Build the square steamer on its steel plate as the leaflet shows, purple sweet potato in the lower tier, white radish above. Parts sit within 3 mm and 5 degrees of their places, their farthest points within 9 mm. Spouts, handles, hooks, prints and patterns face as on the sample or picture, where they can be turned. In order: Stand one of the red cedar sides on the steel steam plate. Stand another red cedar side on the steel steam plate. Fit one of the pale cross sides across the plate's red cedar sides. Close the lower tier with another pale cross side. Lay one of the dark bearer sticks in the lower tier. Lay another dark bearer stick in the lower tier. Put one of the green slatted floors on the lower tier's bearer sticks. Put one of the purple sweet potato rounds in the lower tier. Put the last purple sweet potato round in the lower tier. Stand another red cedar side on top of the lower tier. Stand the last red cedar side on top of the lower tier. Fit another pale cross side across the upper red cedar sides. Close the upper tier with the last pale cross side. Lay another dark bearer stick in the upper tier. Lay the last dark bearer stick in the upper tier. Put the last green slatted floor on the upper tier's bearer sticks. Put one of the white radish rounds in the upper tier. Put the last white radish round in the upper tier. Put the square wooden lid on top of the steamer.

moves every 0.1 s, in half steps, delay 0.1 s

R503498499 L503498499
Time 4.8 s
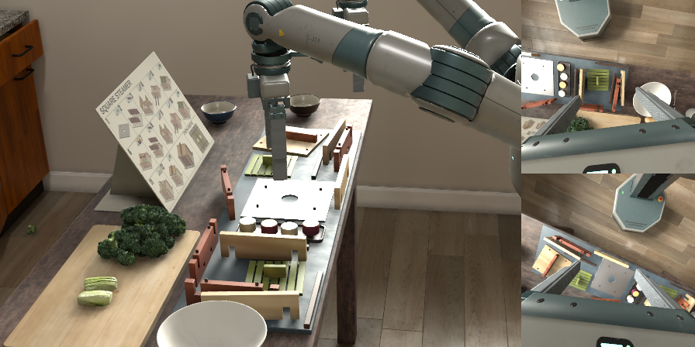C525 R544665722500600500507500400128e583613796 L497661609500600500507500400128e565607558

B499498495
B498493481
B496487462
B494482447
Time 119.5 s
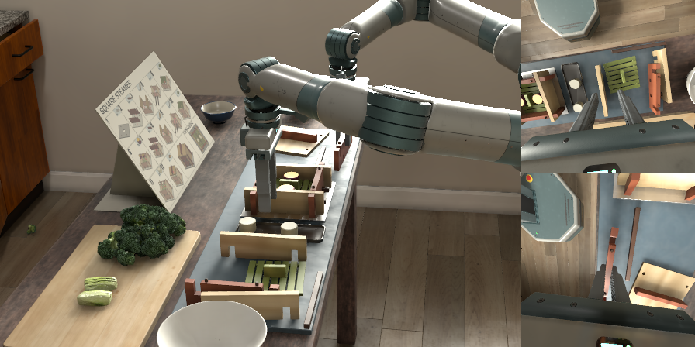C525 R541722765500600501404500528012e602645824 L492697637500600500479500402046e546626570

R480424477500498500500e476458474
R460418459e458456459
R444424440500496500500e438458441
R429438426
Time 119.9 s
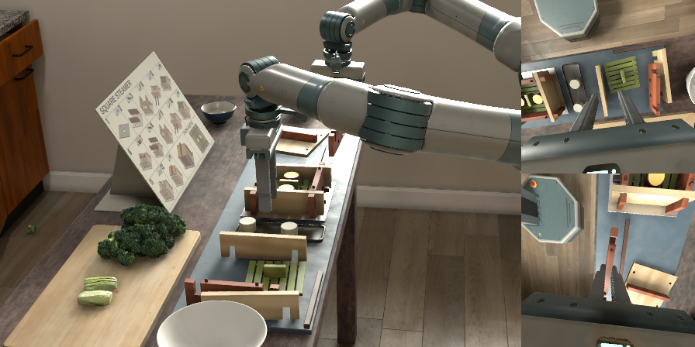C525 R535709759500600500404500527012e596638819 L492697637500600500479500402046e546626570

R419454416500496500500
R415470411
R413482410502496501500
R412488409501496503500
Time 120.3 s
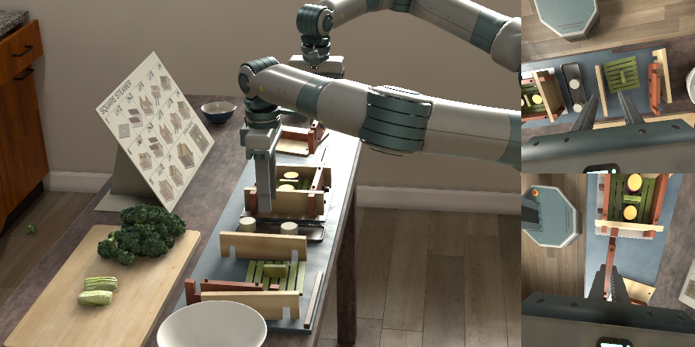C525 R521703744501600501403501526012e581634803 L492697637500600500479500402046e546626570

R410492408501496503500
R412494409501496503500e427504390
R411496411e431506384
R414496413501496503500e438506381
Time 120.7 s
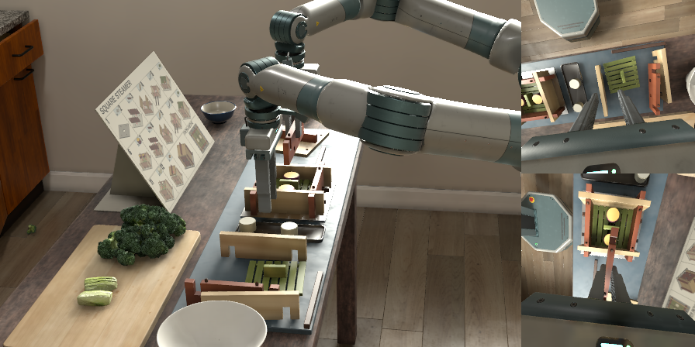C525 R505701728501600501403500523012e568634784 L492697637500600500479500402046e546626570

R416498417
R427502426501496503500
R439508440
R459516460
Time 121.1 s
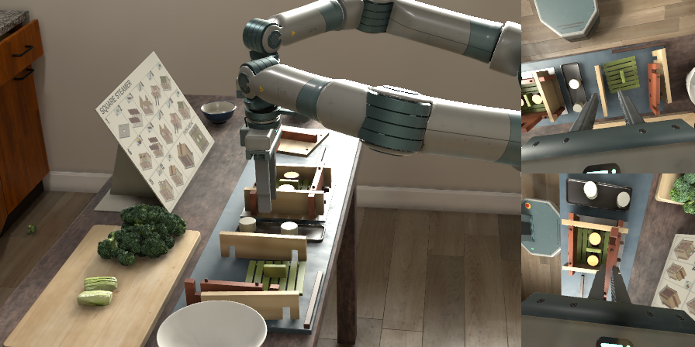C525 R491702714501600501402500521012e560636765 L492697637500600501479501402046e546626570

R477520480
R493516493
R498508499499500502500
hold
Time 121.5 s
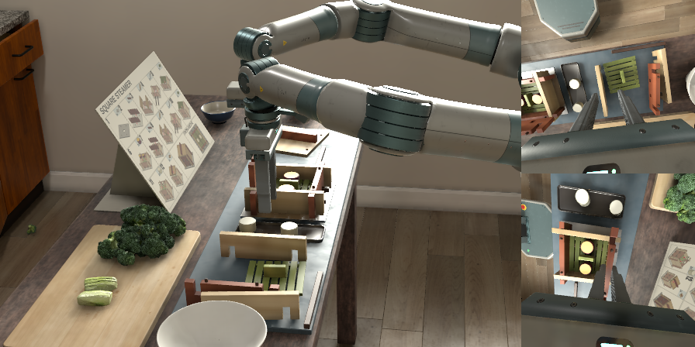C525 R488705711500600501402499521012e558638760 L492697637500600501479501402046e546626570

hold
hold
hold
hold
R504498505
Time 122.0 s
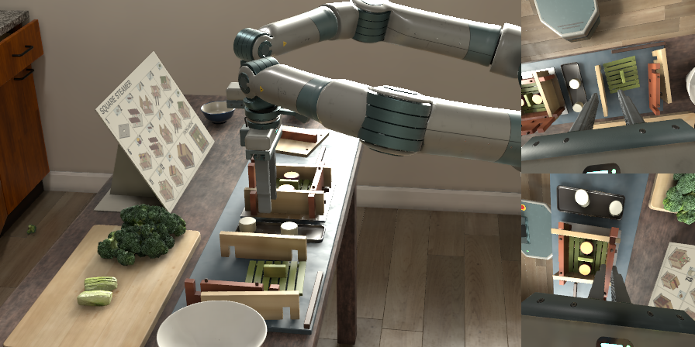C525 R488705711500600501402499521012e558638760 L492697637500600501479501402046e546626570

hold
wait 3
R503498502
R503500502497500501500
R503504502
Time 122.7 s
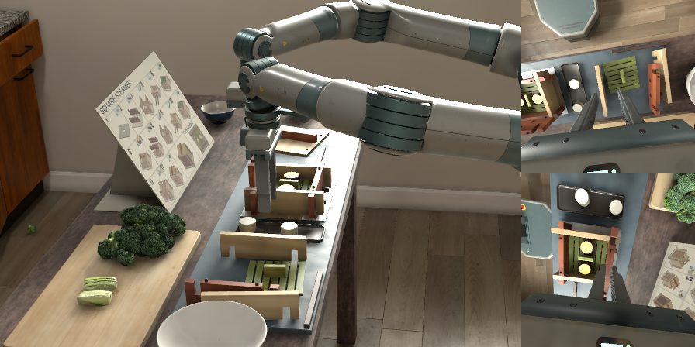C525 R488705711500600501402499521012e558639761 L492697637500600501479501402046e546626570

R503508502
R503510502
R503512502
R504512501
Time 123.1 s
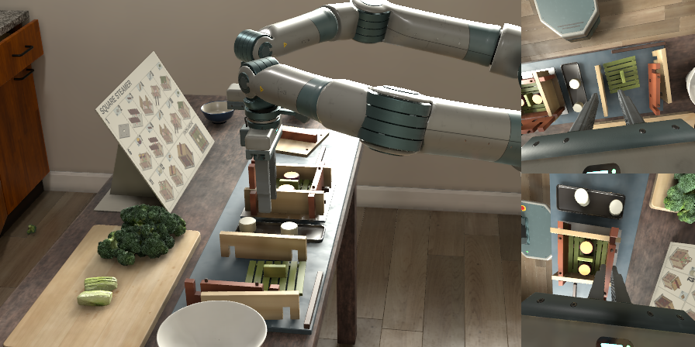C525 R488707712499600500402499521012e558640762 L492697637500600501479501402046e546626570

R504510501
R503508502
hold
hold
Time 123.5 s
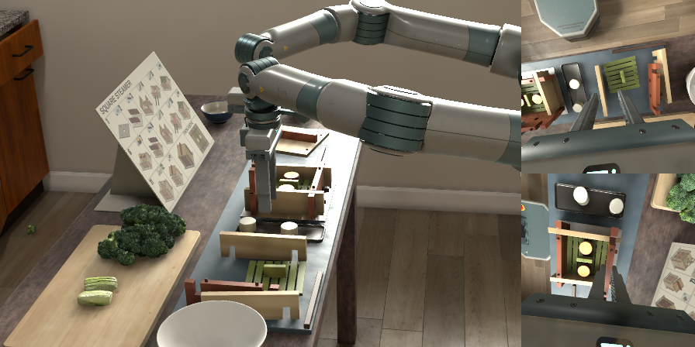C525 R488709711499600500402499521012e558641762 L492697637500600501479501402046e546626570

hold
R503498502500500500510
hold
hold
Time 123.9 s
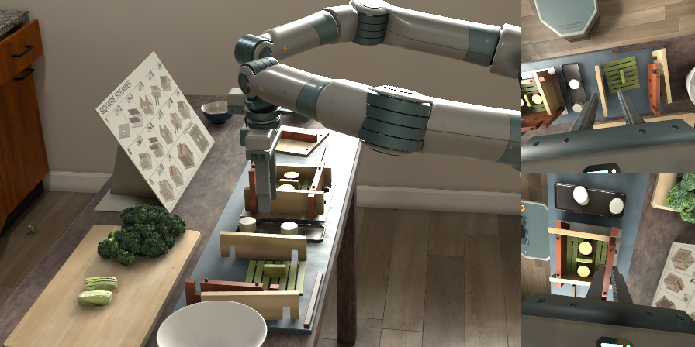C525 R488709712500600500402500521022e558641762 L492697637500600501479501402046e546626570

R503498499
hold
hold
hold
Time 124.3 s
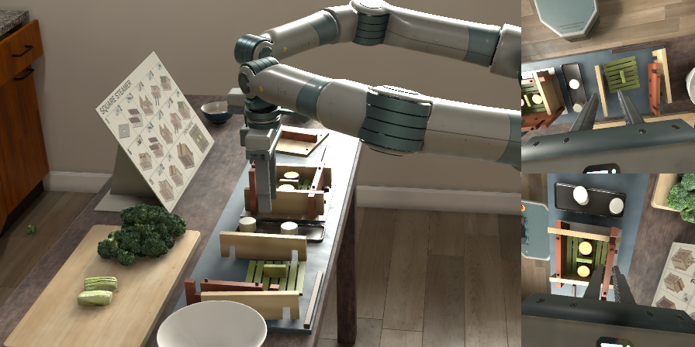C525 R488709711500600500402500521022e558641762 L492697637500600501479501402046e546626570

R503476502
R503452502
R502420501
R505404503500502500500
R514408522500514500500
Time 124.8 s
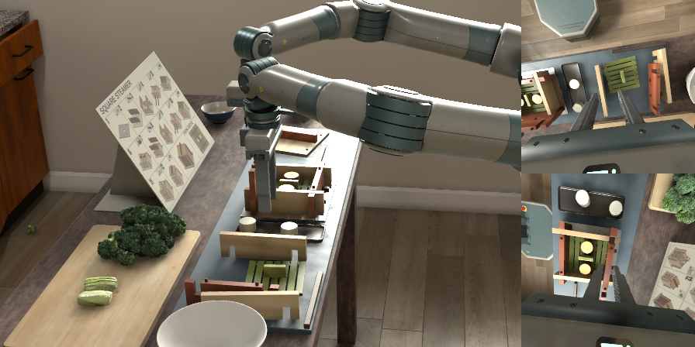C525 R488700712500600500402500521022e559635760 L492697637500600501479501402046e546626570

R525428541500526500500
R533458561500538500500
R536480568500544500500 L502498501499498502474
R538496569500546500500 L493504486
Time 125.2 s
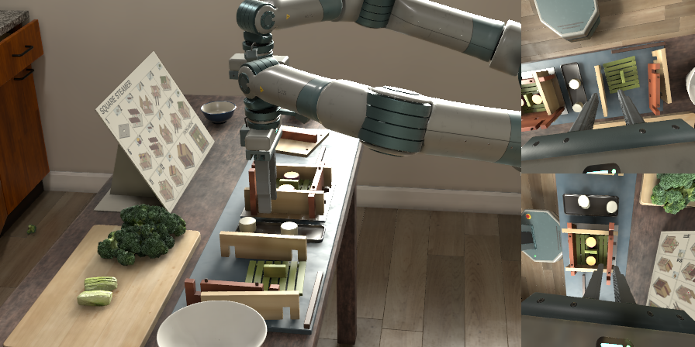C525 R492689718499600500407499536022e563629769 L492697637500600501479501402046e546626570

R538502569500546500500 L483510464
R538504569500546500500e530494563 L473520440500500500500
R538504569500548500500e532492560 L465526423
R538504569500548500500 L457532410
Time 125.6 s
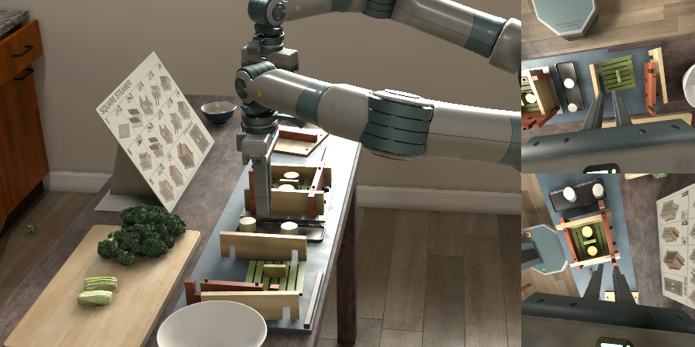C525 R498689730499600500421499561022e569628781 L489700630500600500480500402020e547629566

R538504569498546499500 L452532403e506528473
R538504569498546499500 L450534399
R538504569498546499500 L452534400
R538504569500546500500 L456536408
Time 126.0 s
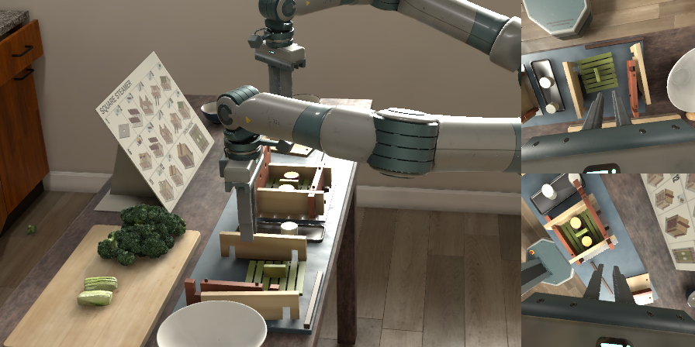C525 R504690742499600500441499581022e576627792 L480706613500600501480501402020e549634561

R538504569501546498500 L463534422
R538504569501546498500 L475534447
R538504569500546500500 L485532468
R538504569500546500500 L495522487
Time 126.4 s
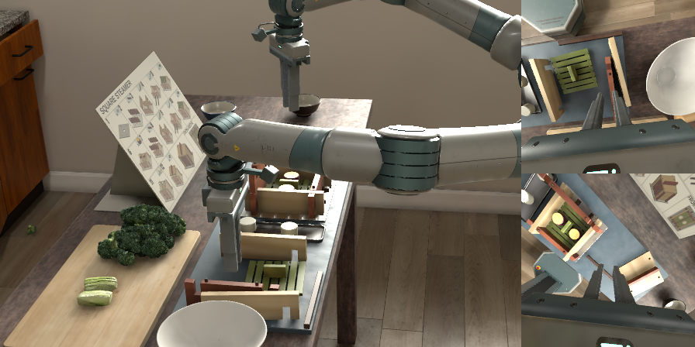C525 R510691754500600501466499594022e583626801 L474712600500600501479501402020e549639559

R538504569500546500500 L499510494
R538504569498546499500e540502541
R538504569498546499500e541500540
R538504569500546500500
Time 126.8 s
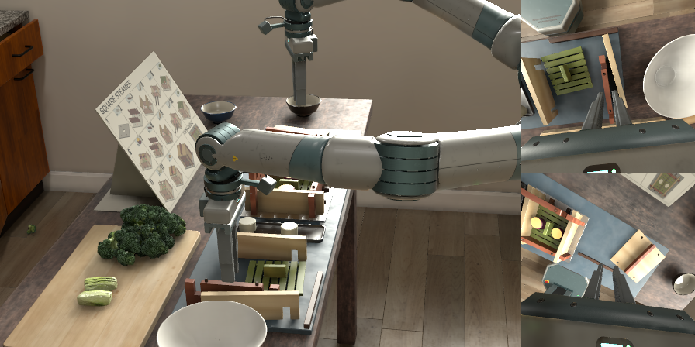C525 R516692766500600500493500600022e591626810 L473715599500600500479500402020e549640558

R536506565500544500500
R529518551500534500500
R519528532500522500500
R509526516
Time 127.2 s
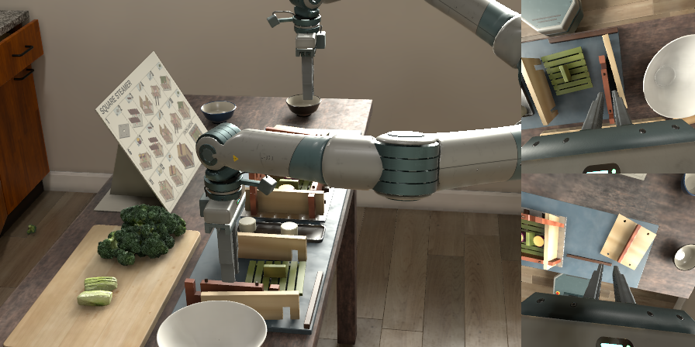C525 R521695776500600500517500598022e598628816 L473715599499600500480500402020e549640558

R504514505501504498500
hold
hold
hold
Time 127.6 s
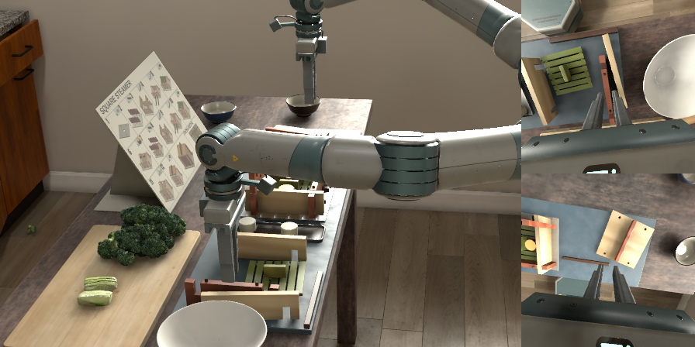C525 R521697777500600500520500598022e597629816 L473715599500600500480500402020e549640558

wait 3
R501498498 L503496502
hold
hold
L502498501
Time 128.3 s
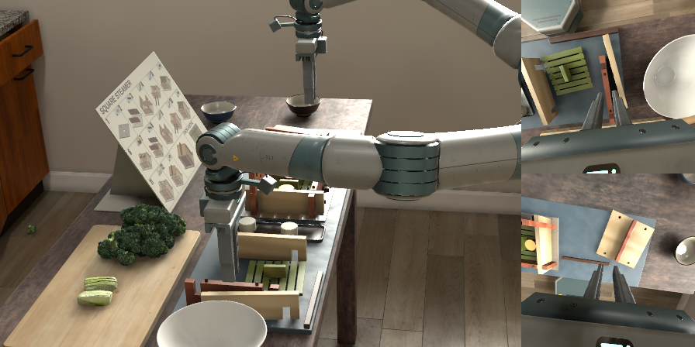C525 R521697777500600500520500598022e597629816 L473714599499600500480500402020e549640558

L502498501
hold
L502502501
L503512502499500497500
L503522502e487506515
L503530502
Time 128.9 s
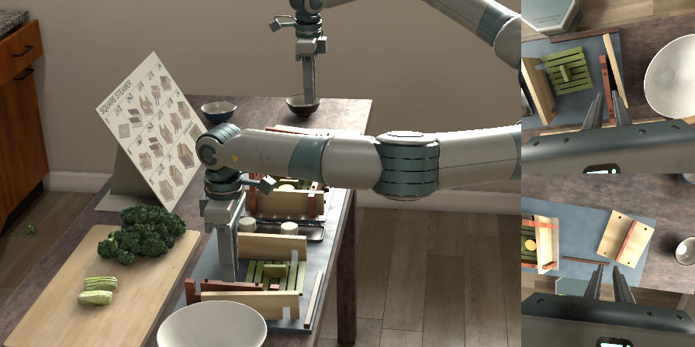C525 R521697777500600500520500598022e597629816 L473716600500600500480500402020e548641559

L503532499
L503530499
L503526499
L502520501
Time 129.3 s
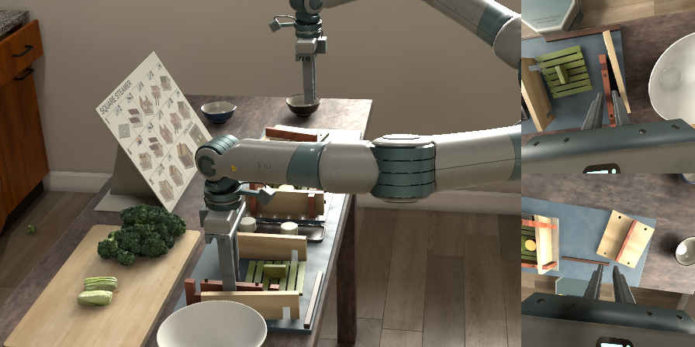C525 R521697777500600500520500598022e597629816 L473722600501600500480500402020e548643559

L502514501
hold
hold
hold
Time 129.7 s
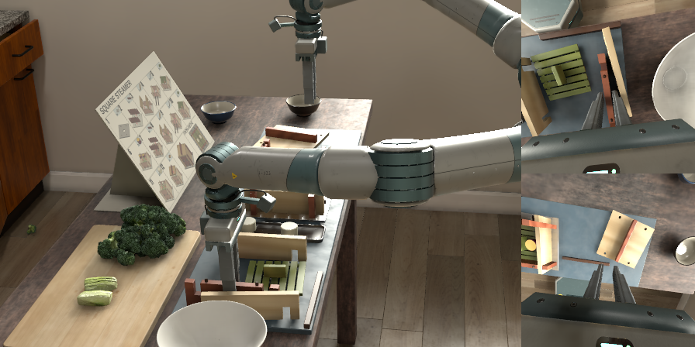C525 R521697777500600500520500598022e597629816 L473724600501600500480500402020e547644559

L503496499500500500480
hold
hold
hold
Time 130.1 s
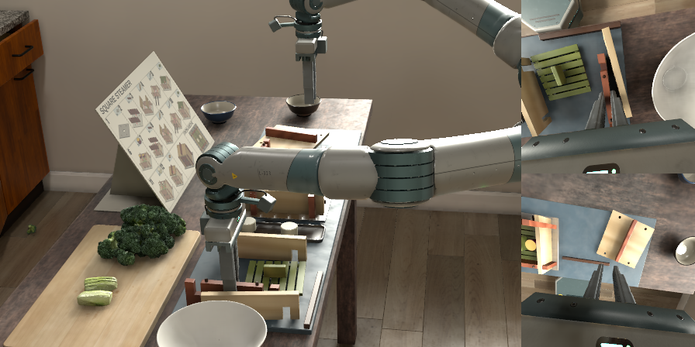C525 R521697777500600500520500598022e597629816 L473724600501600500480500402012e547644559

hold
L503498502
hold
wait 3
L503478502
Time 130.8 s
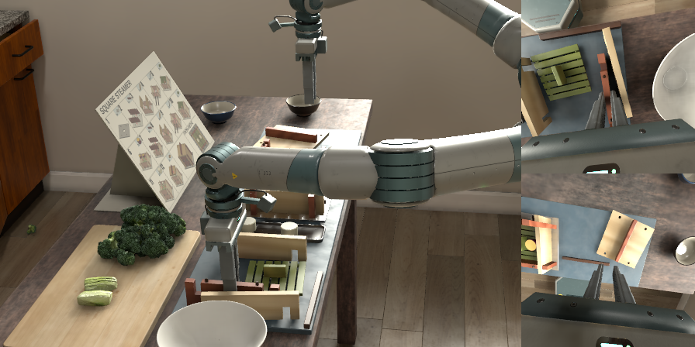C525 R521697777500600500520500598022e597629816 L473724600501600500480500402012e547644559

L506460506500502500500
L510436521500508500500
L520428538500516500500e499464516
L531428565500528500500
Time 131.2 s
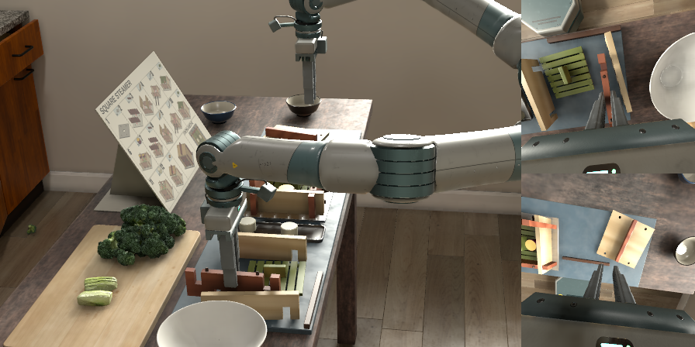C525 R521697777500600500520500598022e597629816 L474716603501600500476500403012e548640560

L543438587500538500500
L548454600500544500500
L550470604500546500500e485476536
R503500499 L551482607500546500500
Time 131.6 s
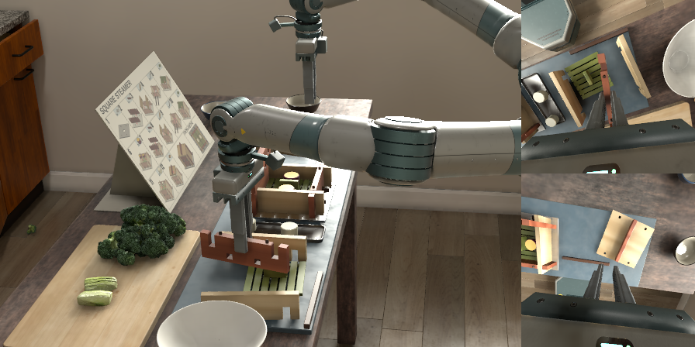C525 R521697777500600500520500598022e597629816 L482707619500600500453500412012e547635564

L551488607501546498500
L551490607501546498500
L551490607501544498500e476490554
L551490607500544500500e475488558
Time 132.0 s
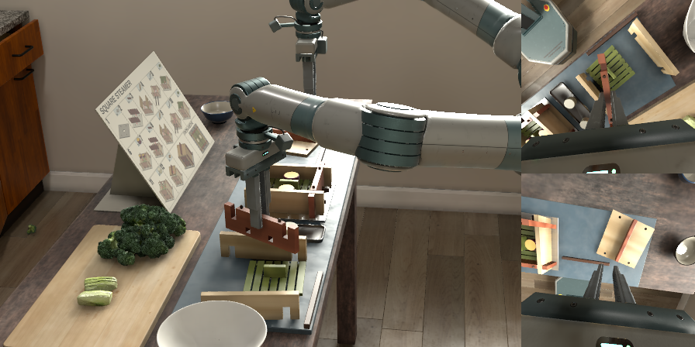C525 R521698777500600500520500598022e597629816 L490706637501600499431500428012e544632571

L551490607500546500500e475488563
L551490607500546500500e475490565
L551492607501546498500e476492568
L550492604501546498500e478490572
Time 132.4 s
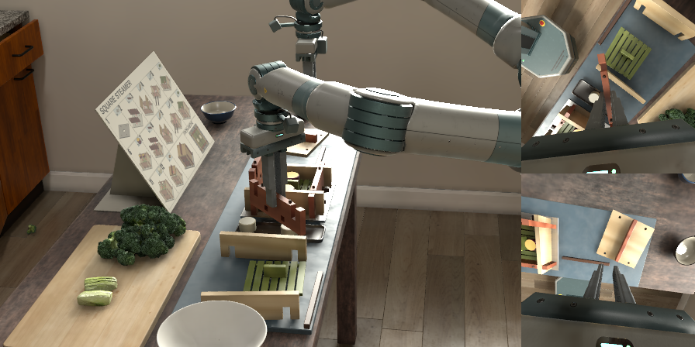C525 R521698777500600500520500598022e597629816 L498704656500600499414500450012e540629582

L550490604503546499500
L550490604502546501500
L551490607500546500500
L551492607500546500500e481498589
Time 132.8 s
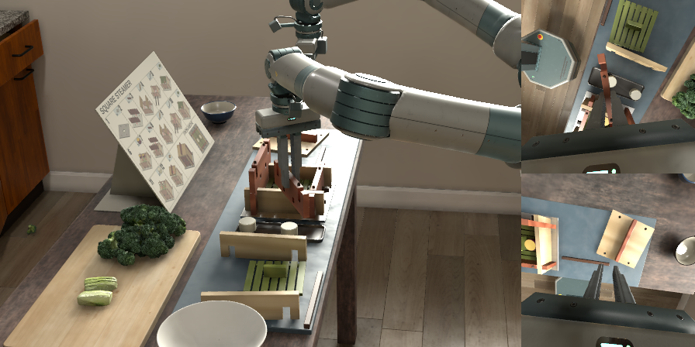C525 R521698777500600500520500598022e597629816 L507703674500600499403500476012e536628595

L549492606501546498500e486496589
L550492604503544499500
L548492600500544500500
L545496591500540500500
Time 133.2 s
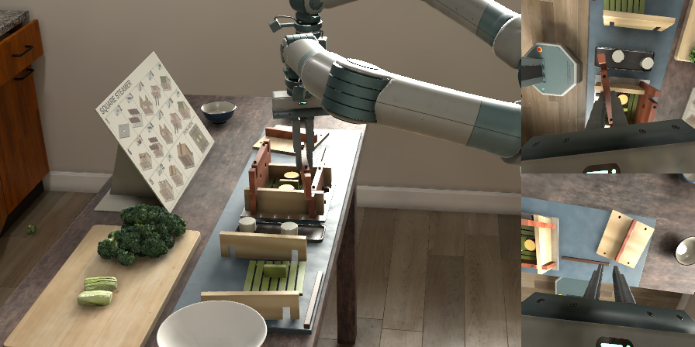C525 R521698777500600500520500598022e597629816 L515702693500600499400500503012e534627611

L538502579500534500500
L528512555503524499500
L518520531503514499500e496512531
L509518511e497510515
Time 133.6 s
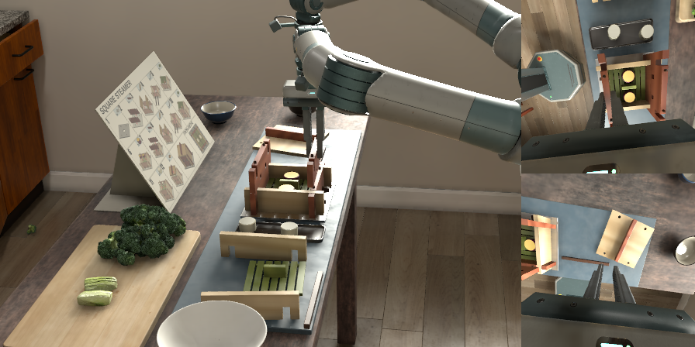C525 R522698778500600500520500598022e597629816 L520704705501600499402501520012e533629621

hold
hold
hold
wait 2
L501498496
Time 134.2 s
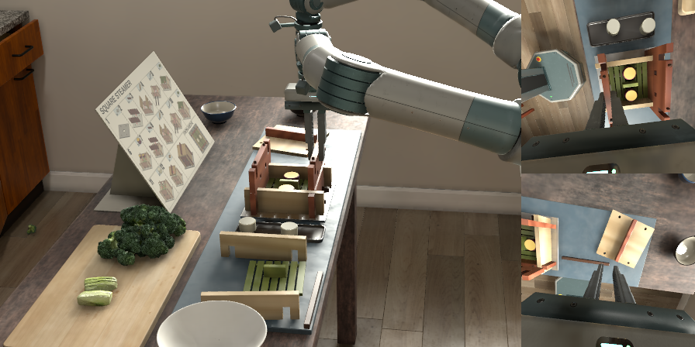C525 R522698777500600500520500598022e597629816 L521705705501600499402501520012e533629622

L500498493
hold
hold
hold
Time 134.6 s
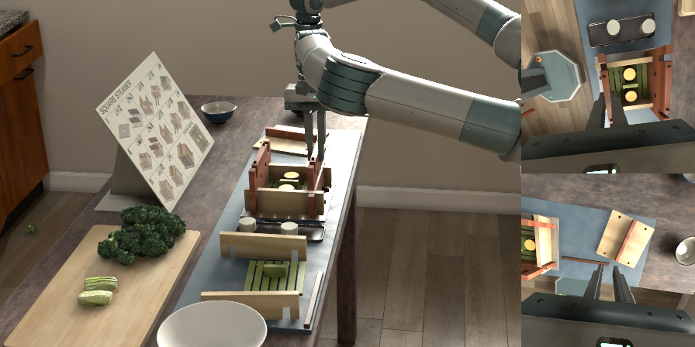C525 R521698777500600500520500598022e597629816 L521705704501600499402501520012e533629621

hold
L503498499499502502500
L503500499
L501504498
L502508497
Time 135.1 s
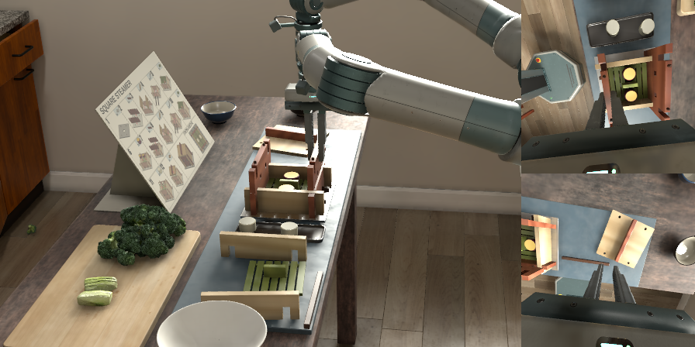C525 R522698777500600500520500598022e597629816 L521705705500600499402500521012e533629622

L502512497
L502512497
L501512498
L504510498
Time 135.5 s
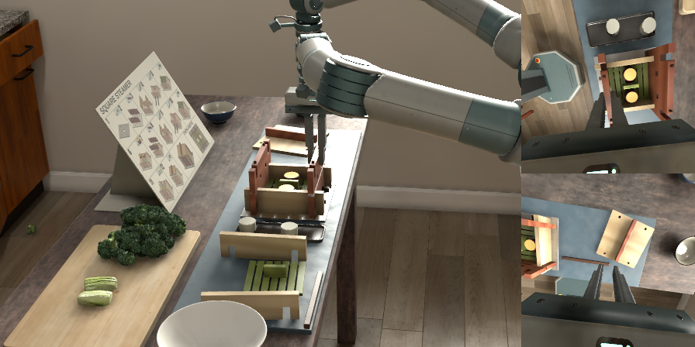C525 R521698777500600500520500598022e597629816 L521708705500600499402500521012e532630621

L504508498
hold
L502500497500502500500
L504500498
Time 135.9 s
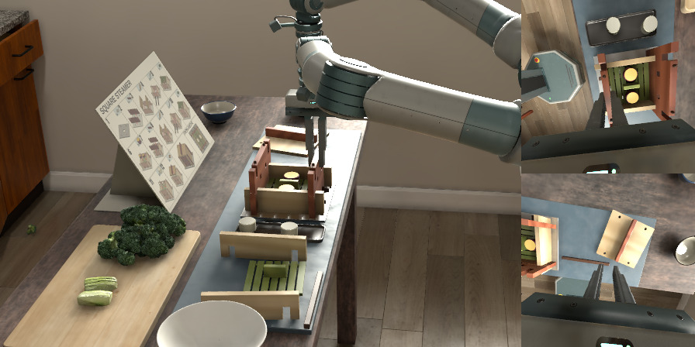C525 R522698777500600500520500598022e597629816 L521709705500600499402500521012e532631621

hold
hold
hold
L502500497498500499510
hold
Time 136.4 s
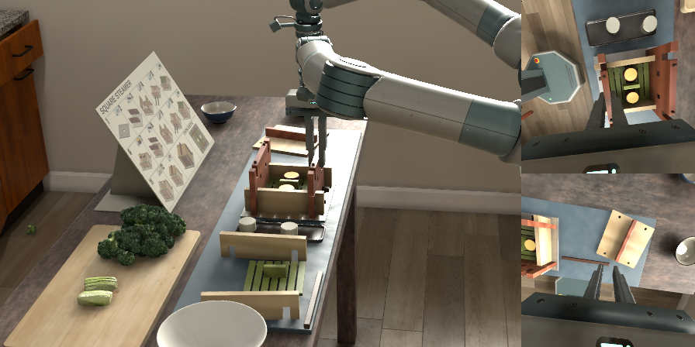C525 R521698777500600500520500598022e597629816 L521709705500600499402500522023e532631621

L502498497
hold
hold
hold
L501476498
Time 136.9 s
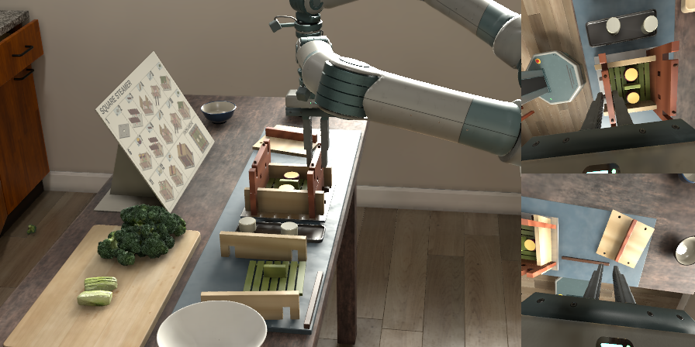C525 R522698777500600500520500598022e597629816 L521709705500600498402501522022e532631622

L501450498
L501418498e513460502
L502404494500502500500e517452500
L491416477500514500500
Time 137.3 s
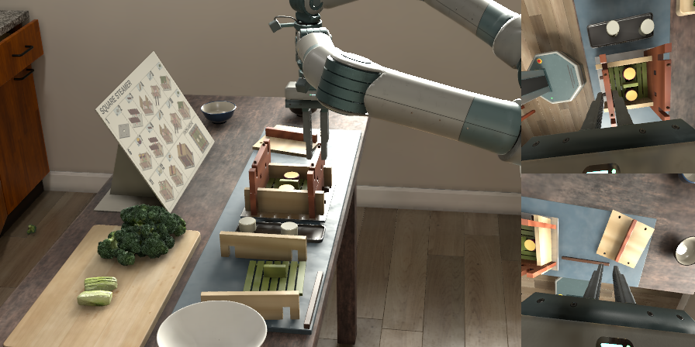C525 R521698777500600500520500598022e597629816 L521700705500600498402501522022e534625621

L482442459500528500496
L470474444500540500500
L468498437502544501500
L467514434500546500500
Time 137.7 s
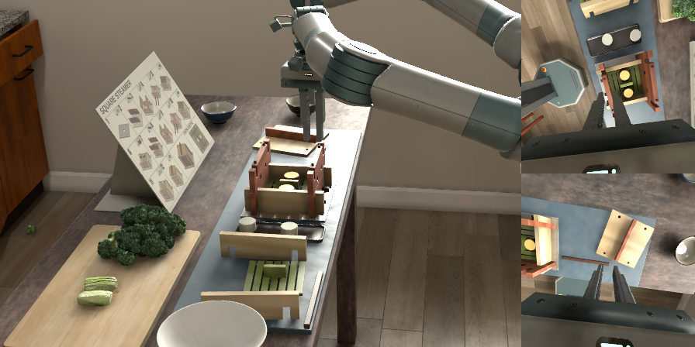C525 R522698777500600500520500598022e597629816 L517691698500600498407501538018e535624614

L467520434500546500500
L469522435500548500500e494530448
L469522435500548500500e497528447
L467522434500546500500e499528448
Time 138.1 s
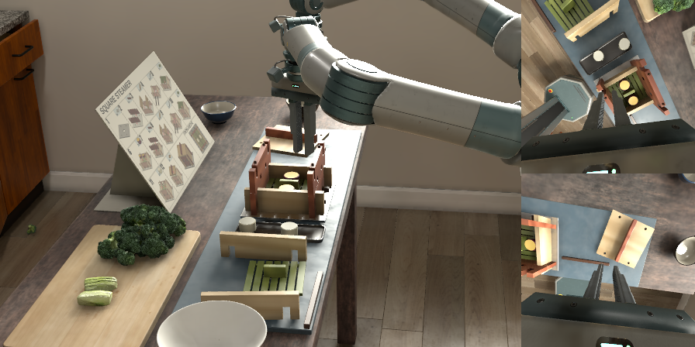C525 R521698777500600500520500598022e597629816 L511694687500600499422500562018e534629604

L467524434500546500500e500530450
L467524434500546500500
L469522435500546500500
L469522435500546500500
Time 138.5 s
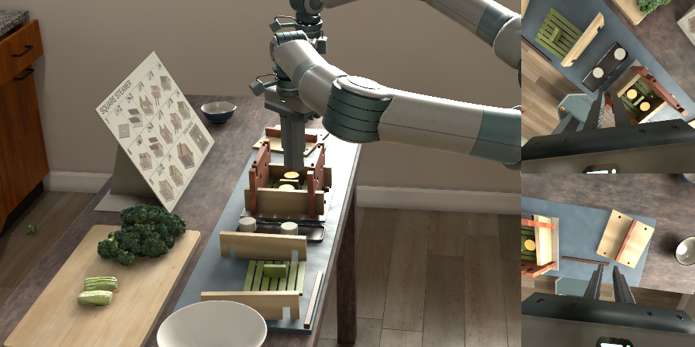C525 R521698777500600500520500598022e597629816 L505699676500600499442500582018e534634595

L467522434500546500500
L466522436500548500500
L468522437502548501500e506524458
L468522437502546501500
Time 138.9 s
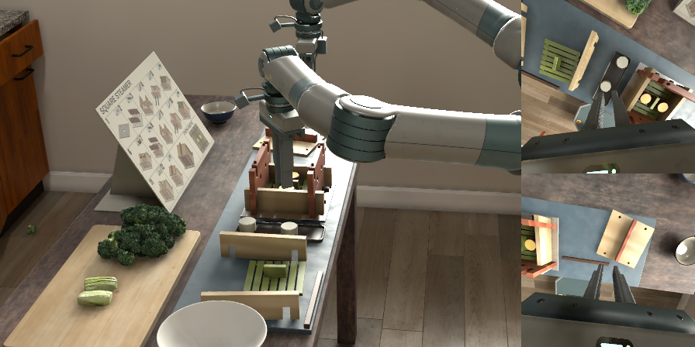C525 R521698777500600500520500598022e597629816 L500703665500600499467500595018e535639587

L469520435500546500500
L469520435500546500500
L469522435500548500500
L468522437500548500500
